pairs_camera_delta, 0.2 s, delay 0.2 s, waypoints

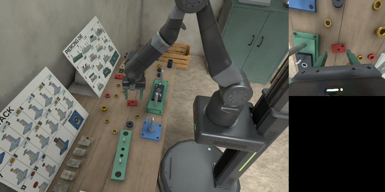R -55 5 1025, -5 71 70, -100 -2 -5, 64. Base. Camera 775, 6 -71 -70

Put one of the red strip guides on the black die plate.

position x=-7 y=+13 z=+9 rotation rx=-0.2 ry=+0.0 rz=+0.4 | base forward=+0 left=+0 turn_left=+0.0
